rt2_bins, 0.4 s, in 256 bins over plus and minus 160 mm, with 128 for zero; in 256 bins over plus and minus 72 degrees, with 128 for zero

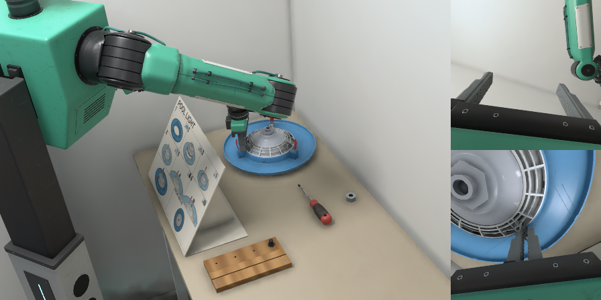R 555 -250 48, 0 -1 -100, -93 -37 0, 7. L 412 -59 407, 57 -78 27, 14 -23 -96, 110. Base. Camera -864 -1083 1202, 69 44 -58, 47 -88 -10

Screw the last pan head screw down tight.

0 130 129 128 128 129 188 203 128 128 128 128 128 128 0 128 128 128
